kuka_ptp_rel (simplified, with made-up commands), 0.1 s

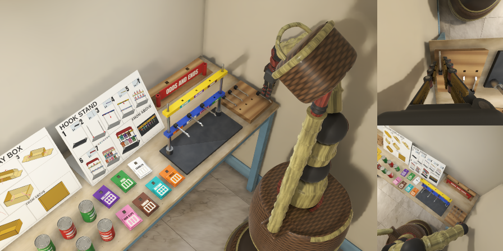R joints 25 -1 34 102 2 37 -40, 495 -212 78, 12 -4 -99, -23 97 -6, 14. Torso joints 59. Base. Camera -422 840 1481, 52 -35 -78, -54 -84 1

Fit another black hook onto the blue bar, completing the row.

PTP_REL {A1 -0.07, A2 0.62, A3 0.36, A4 -0.23, A5 0.02, A6 -0.76, A7 0.04}
